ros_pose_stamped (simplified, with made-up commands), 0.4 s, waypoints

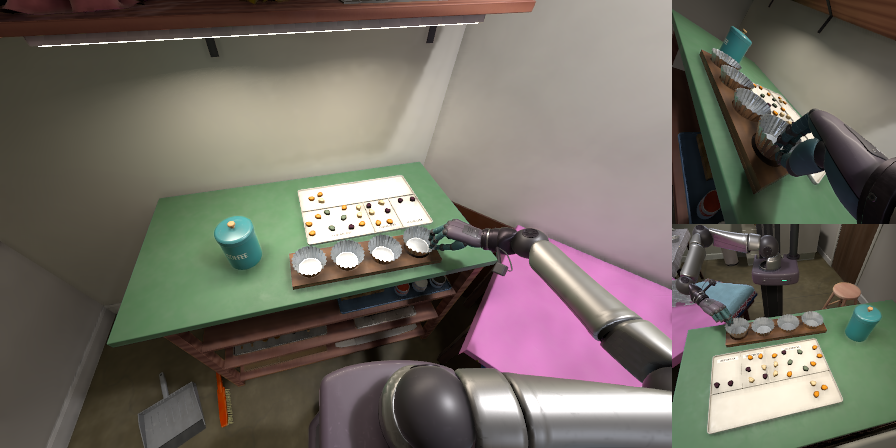R 483 -182 65, 27 38 -88, 51 72 47, 0, tips 15 40 124, 24 52 126, 6 54 125, -10 42 56, -22 42 51. Base. Camera 20 147 692, 67 -3 -74, -5 -100 0
pose: {position: {x: 0.4830, y: -0.1825, z: 0.0645}, orientation: {x: 0.292, y: 0.925, z: 0.231, w: 0.075}}
gripper: {position: 0.0000}
thumb: {thumb_x: 0.0145, thumb_y: 0.0396, thumb_z: 0.1236}
index: {index_x: 0.0237, index_y: 0.0523, index_z: 0.1256}
middle: {middle_x: 0.0063, middle_y: 0.0544, middle_z: 0.1247}
ring: {ring_x: -0.0103, ring_y: 0.0420, ring_z: 0.0561}
little: {little_x: -0.0219, little_y: 0.0415, little_z: 0.0509}
base: {forward: 0.0000, left: 0.0000, turn_left: 0.000}

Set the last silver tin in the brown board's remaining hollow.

pose: {position: {x: 0.4832, y: -0.1825, z: 0.0462}, orientation: {x: 0.291, y: 0.926, z: 0.230, w: 0.074}}
thumb: {thumb_x: 0.0167, thumb_y: 0.0524, thumb_z: 0.1189}
index: {index_x: 0.0219, index_y: 0.0452, index_z: 0.1228}
middle: {middle_x: 0.0054, middle_y: 0.0490, middle_z: 0.1221}
ring: {ring_x: -0.0105, ring_y: 0.0422, ring_z: 0.0560}
little: {little_x: -0.0213, little_y: 0.0411, little_z: 0.0512}
base: {forward: -0.0007, left: 0.0002, turn_left: 0.000}
